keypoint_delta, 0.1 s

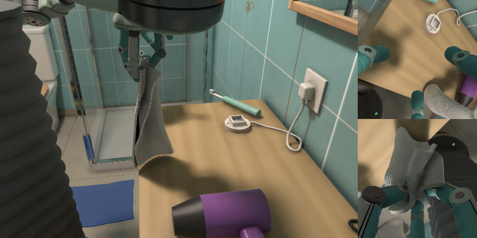R -81 217 548, -7 100 -1, -92 -6 -39, 7, tips 0 -8 146, 7 8 146, -14 8 146. L -66 232 790, 63 77 -15, 74 -64 -18, 75, tips 0 46 147, 40 -23 147, -40 -23 147. Camera 1288, -1 51 86, 100 2 0

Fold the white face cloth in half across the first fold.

R507499504535503506465499497t500533475i465475462m539477464 L500500500503497499497503501t500500500i500500500m500500500
